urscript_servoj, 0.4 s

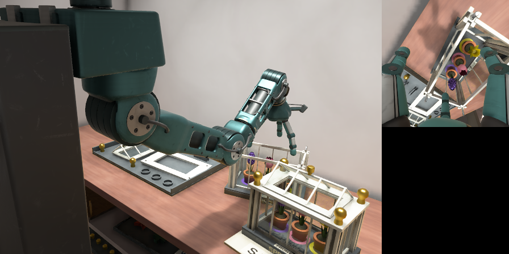R joints 6 57 73 10 -87 167, 691 -41 163, 7 -1 -100, -98 -19 -6, 148, tips 0 -85 152, 73 42 152, -72 42 153. Torso joints 588. Base. Camera -274 -434 573, 74 58 -34, 62 -78 2
servoj([0.0972, 0.9991, 1.2734, 0.1760, -1.5272, 2.9092])
rq_move(0)
set_thumb([0.000, -0.085, 0.152])
set_index([0.073, 0.042, 0.152])
set_middle([-0.072, 0.042, 0.153])
set_torso([0.588])
set_base([0.000, 0.000, 0.0000])

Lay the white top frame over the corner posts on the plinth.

servoj([0.0747, 0.9983, 1.3249, 0.1888, -1.5797, 2.9105])
rq_move(38)
set_thumb([0.000, -0.070, 0.153])
set_index([0.060, 0.035, 0.153])
set_middle([-0.061, 0.035, 0.153])
